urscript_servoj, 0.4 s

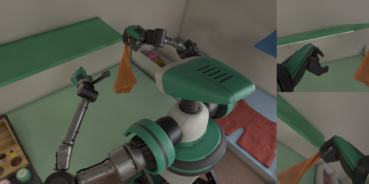R joints 105 26 -54 116 41 -110 58, 495 -42 451, 49 -7 -87, 87 6 48, 0, tips 15 40 124, 21 55 125, 4 55 125, -12 50 122, -28 52 109. L joints 60 78 -33 134 57 -52 74, 511 176 325, 41 -49 -77, -91 -11 -41, 25, tips 15 -19 124, 15 -74 125, 7 -44 74, -10 -41 66, -22 -39 59. Torso joints 212. Base. Camera -160 515 1015, 48 -50 -72, -65 -76 9
servoj([1.8332, 0.4466, -0.9404, 2.0301, 0.7112, -1.9285, 1.0180]) # right
rq_move(254) # right
set_thumb([0.015, 0.040, 0.124]) # right
set_index([0.021, 0.055, 0.125]) # right
set_middle([0.004, 0.055, 0.125]) # right
set_ring([-0.012, 0.050, 0.122]) # right
set_little([-0.028, 0.052, 0.109]) # right
servoj([1.0556, 1.3670, -0.5811, 2.3445, 0.9987, -0.9020, 1.2829]) # left
rq_move(190) # left
set_thumb([0.015, -0.019, 0.124]) # left
set_index([0.015, -0.074, 0.125]) # left
set_middle([0.007, -0.044, 0.074]) # left
set_ring([-0.010, -0.041, 0.066]) # left
set_little([-0.022, -0.039, 0.059]) # left
set_torso([0.212])
set_base([0.000, 0.000, 0.0000])

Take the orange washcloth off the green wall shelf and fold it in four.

servoj([1.9222, 0.4581, -1.0235, 1.9619, 0.7736, -1.9905, 1.0597]) # right
rq_move(255) # right
set_thumb([0.016, 0.045, 0.122]) # right
set_index([0.021, 0.052, 0.123]) # right
servoj([0.9762, 1.2500, -0.6615, 2.4311, 0.6743, -0.9696, 1.5845]) # left
rq_move(185) # left
set_thumb([0.015, -0.018, 0.124]) # left
set_index([0.015, -0.076, 0.125]) # left
set_little([-0.021, -0.040, 0.059]) # left
